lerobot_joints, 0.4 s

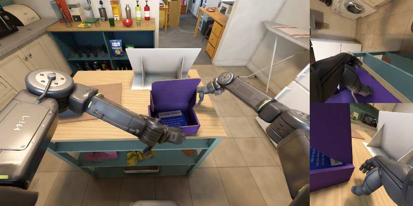R joints 67 40 -73 58 117 -63 -43, 605 -210 915, -23 26 -94, 62 78 7, 48, tips 13 9 104, 18 69 105, 3 70 105, -11 70 102, -23 72 92. L joints 92 16 -118 120 34 -43 15, 400 -75 902, 57 2 -82, 22 96 18, 65, tips 14 -1 104, 18 -79 105, 3 -78 105, -11 -79 102, -23 -80 90. Torso joints 745. Base. Head 0 47. Camera 134 -1 1414, 68 0 -73, 0 -100 0
{"right_j1.pos": 67.4, "right_j2.pos": 40.4, "right_j3.pos": -72.6, "right_j4.pos": 57.5, "right_j5.pos": 116.8, "right_j6.pos": -63.1, "right_j7.pos": -43.0, "right_grip.pos": 59, "right_thumb_x.pos": 13.1, "right_thumb_y.pos": 9.4, "right_thumb_z.pos": 104.3, "right_index_x.pos": 17.9, "right_index_y.pos": 69.4, "right_index_z.pos": 105.2, "right_middle_x.pos": 3.2, "right_middle_y.pos": 69.7, "right_middle_z.pos": 105.1, "right_ring_x.pos": -10.5, "right_ring_y.pos": 70.4, "right_ring_z.pos": 102.2, "right_little_x.pos": -23.4, "right_little_y.pos": 71.6, "right_little_z.pos": 92.0, "left_j1.pos": 91.7, "left_j2.pos": 16.3, "left_j3.pos": -118.3, "left_j4.pos": 119.7, "left_j5.pos": 33.7, "left_j6.pos": -43.0, "left_j7.pos": 14.9, "left_grip.pos": 81, "left_thumb_x.pos": 13.6, "left_thumb_y.pos": -0.8, "left_thumb_z.pos": 104.3, "left_index_x.pos": 17.6, "left_index_y.pos": -79.1, "left_index_z.pos": 104.8, "left_middle_x.pos": 3.5, "left_middle_y.pos": -78.3, "left_middle_z.pos": 105.2, "left_ring_x.pos": -10.6, "left_ring_y.pos": -78.9, "left_ring_z.pos": 102.0, "left_little_x.pos": -23.4, "left_little_y.pos": -80.4, "left_little_z.pos": 89.7, "t1.pos": 744.5, "forward.pos": 0.0, "left.pos": 0.0, "turn_left.pos": 0.0, "pan.pos": 0.0, "tilt.pos": 46.9}

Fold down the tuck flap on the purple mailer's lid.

{"right_j1.pos": 67.4, "right_j2.pos": 40.4, "right_j3.pos": -72.6, "right_j4.pos": 57.6, "right_j5.pos": 116.8, "right_j6.pos": -63.1, "right_j7.pos": -43.0, "right_grip.pos": 59, "right_thumb_x.pos": 13.0, "right_thumb_y.pos": 9.3, "right_thumb_z.pos": 104.2, "right_index_x.pos": 17.8, "right_index_y.pos": 69.6, "right_index_z.pos": 105.2, "right_middle_x.pos": 3.6, "right_middle_y.pos": 69.9, "right_middle_z.pos": 105.2, "right_ring_x.pos": -10.6, "right_ring_y.pos": 70.2, "right_ring_z.pos": 102.2, "right_little_x.pos": -23.3, "right_little_y.pos": 71.2, "right_little_z.pos": 91.9, "left_j1.pos": 93.4, "left_j2.pos": 17.6, "left_j3.pos": -119.2, "left_j4.pos": 117.2, "left_j5.pos": 36.3, "left_j6.pos": -39.1, "left_j7.pos": 12.1, "left_grip.pos": 83, "left_thumb_x.pos": 11.7, "left_thumb_y.pos": 0.9, "left_thumb_z.pos": 104.3, "left_index_x.pos": 17.5, "left_index_y.pos": -79.9, "left_index_z.pos": 104.8, "left_middle_x.pos": 3.5, "left_middle_y.pos": -78.5, "left_middle_z.pos": 105.2, "left_ring_x.pos": -10.5, "left_ring_y.pos": -78.8, "left_ring_z.pos": 101.8, "left_little_x.pos": -23.5, "left_little_y.pos": -80.4, "left_little_z.pos": 89.7, "t1.pos": 744.4, "forward.pos": -0.1, "left.pos": 0.1, "turn_left.pos": 0.0, "pan.pos": 0.0, "tilt.pos": 46.9}
